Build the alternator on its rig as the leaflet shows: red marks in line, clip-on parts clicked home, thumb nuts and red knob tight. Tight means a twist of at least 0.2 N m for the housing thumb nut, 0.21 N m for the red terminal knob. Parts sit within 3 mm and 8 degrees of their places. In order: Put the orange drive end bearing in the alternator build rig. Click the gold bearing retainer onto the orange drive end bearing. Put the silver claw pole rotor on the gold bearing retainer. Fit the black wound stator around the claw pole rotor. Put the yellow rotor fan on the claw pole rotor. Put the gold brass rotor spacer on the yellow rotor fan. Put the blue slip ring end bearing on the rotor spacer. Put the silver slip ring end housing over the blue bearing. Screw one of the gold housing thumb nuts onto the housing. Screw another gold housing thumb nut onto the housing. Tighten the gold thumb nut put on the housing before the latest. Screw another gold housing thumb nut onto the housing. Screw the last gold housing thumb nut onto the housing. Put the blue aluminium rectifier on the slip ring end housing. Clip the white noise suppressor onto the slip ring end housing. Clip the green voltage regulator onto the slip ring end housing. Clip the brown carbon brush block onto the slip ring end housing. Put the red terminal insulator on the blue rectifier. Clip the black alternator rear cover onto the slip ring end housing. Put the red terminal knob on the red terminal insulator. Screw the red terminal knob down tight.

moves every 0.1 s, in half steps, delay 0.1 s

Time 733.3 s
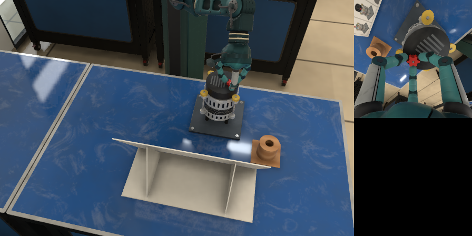C552 R543696439499600501508499600028t500478651i520512652m481511652e504655506

R498500499499442497500t500506498i492495497m507496497
R500500500501494498500t500508497i489494496m510494495
R499500502500552500500t500505498i492495497m509495496
R500500500500594500500
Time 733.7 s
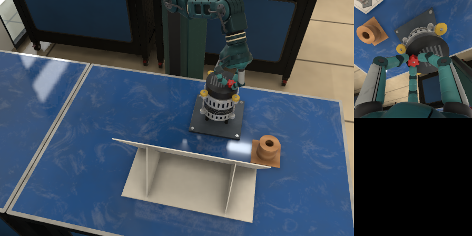C552 R543696439500600500470500595024t500481651i518510651m482510652e500658506

R500500500500612500500
R501500498500616500500t500505498m509495496
R501500498500616500500i492496496
R501498498499606502500
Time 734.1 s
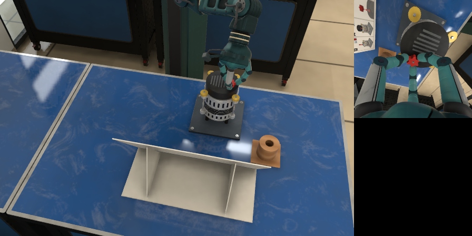C552 R543696439501600500547499588024t500480651i518510651m482510651e507652504

R500498500501580503500i491495496m508495496
R500498500502556501500
R500500500500544500500
R500500500500540500500m507496497
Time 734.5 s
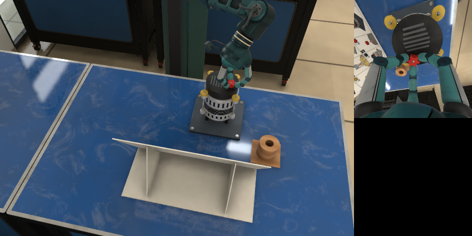C552 R543696439500600500584500554024t500480651i519511651m483510651e514638498

R500498500500540500500
R500498500502532501500
hold
hold
